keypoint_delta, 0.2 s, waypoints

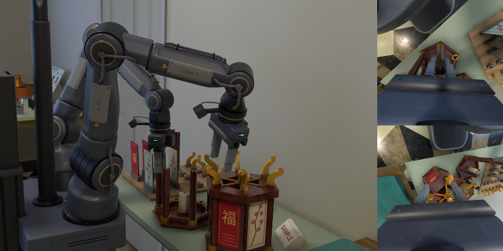R 91 350 1158, -13 96 26, -45 -29 84, 56. L -83 476 1472, 0 100 0, 21 0 98, 21. Base. Camera 642, 1 22 98, 100 -2 0

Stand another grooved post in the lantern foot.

R500500500 L500509500496499479506499520 B500500500
